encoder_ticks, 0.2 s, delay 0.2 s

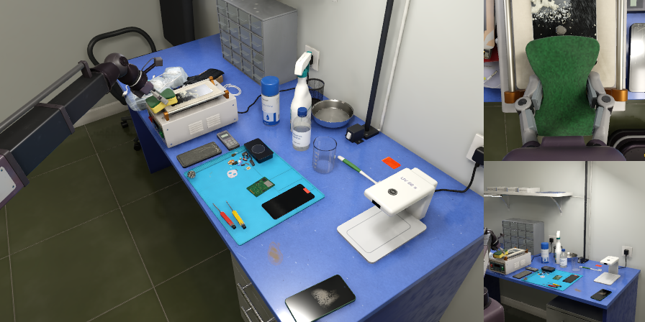R joints -44 160 162 -26 -65 48, 744 554 157, 58 1 -82, 2 -100 1, 42. Torso joints 567. Camera 486 -545 791, 33 68 -66, 86 -50 -8
1552,160,162,1757,1308,2595,42,567

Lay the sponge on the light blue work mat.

1553,160,162,1759,1306,2594,40,584
